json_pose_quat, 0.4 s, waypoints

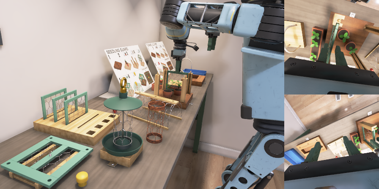R 330 -290 1121, 0 -1 -100, -1 100 -1, 66. L 435 -76 998, 0 -1 -100, -20 98 -1, 22. Base. Camera -33 970 1225, 53 -79 -32, -82 -57 4
{"right": {"position": [0.330, -0.290, 1.121], "rotation": [0.002, -0.006, 1.000, -0.003], "gripper": 0.066}, "left": {"position": [0.435, -0.076, 0.998], "rotation": [0.002, 0.103, -0.995, 0.003], "gripper": 0.022}, "base": [0.000, 0.000, 0.000]}

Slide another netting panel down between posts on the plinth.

{"right": {"position": [0.330, -0.290, 1.122]}, "left": {"position": [0.438, -0.034, 1.047], "rotation": [0.002, 0.044, -0.999, 0.003], "gripper": 0.028}}
